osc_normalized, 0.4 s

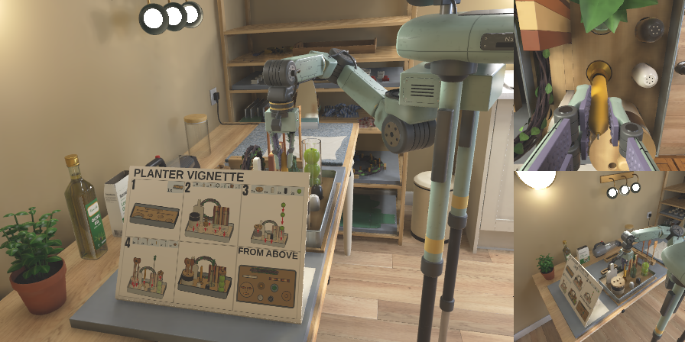R 507 196 200, 0 0 -100, -94 -34 0, 16. Base. Camera -116 1152 625, 56 -74 -37, -81 -58 -7

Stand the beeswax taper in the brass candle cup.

[0.002, 0.000, -0.029, 0.000, 0.000, 0.000, 0.88, 0.000, 0.000, 0.000]
